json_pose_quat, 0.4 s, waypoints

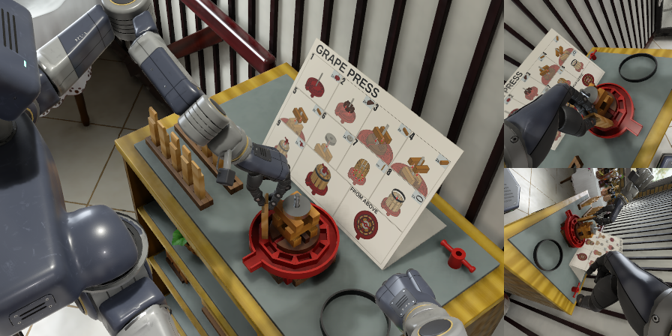R 466 -459 238, 57 1 -82, -3 100 0, 29, tips 15 16 125, 15 77 125, 6 43 74, -10 41 66, -21 39 60. L 443 -106 174, -2 -3 -100, -88 47 0, 2, tips 15 -35 124, 26 -50 125, 5 -53 125, -10 -43 56, -22 -42 51. Base. Camera -27 -725 1143, 38 55 -75, 82 -57 0
{"right": {"position": [0.466, -0.459, 0.238], "rotation": [0.300, -0.012, 0.954, 0.003], "gripper": 0.029, "thumb": [0.015, 0.016, 0.125], "index": [0.015, 0.077, 0.125], "middle": [0.006, 0.043, 0.074], "ring": [-0.010, 0.041, 0.066], "little": [-0.021, 0.039, 0.060]}, "left": {"position": [0.443, -0.106, 0.174], "rotation": [0.014, 0.515, -0.857, 0.008], "gripper": 0.002, "thumb": [0.015, -0.035, 0.124], "index": [0.026, -0.050, 0.125], "middle": [0.005, -0.053, 0.125], "ring": [-0.010, -0.043, 0.056], "little": [-0.022, -0.042, 0.051]}, "base": [0.000, 0.000, 0.000]}

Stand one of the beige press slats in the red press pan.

{"right": {"thumb": [0.015, 0.017, 0.125], "index": [0.015, 0.076, 0.125], "middle": [0.006, 0.044, 0.074], "ring": [-0.010, 0.041, 0.065], "little": [-0.021, 0.038, 0.060]}, "left": {"position": [0.443, -0.105, 0.164], "gripper": 0.000, "thumb": [0.020, -0.065, 0.110], "index": [0.019, -0.035, 0.118], "middle": [0.005, -0.041, 0.118]}}
